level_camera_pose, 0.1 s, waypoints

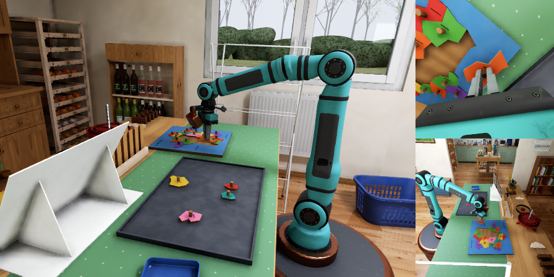R 11 445 1285, 0 100 0, 58 0 -81, 10. Camera 527, 1 33 94, 100 -4 0
R503611571500600500558500419010

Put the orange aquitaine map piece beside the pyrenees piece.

R504612589500600500557500418000
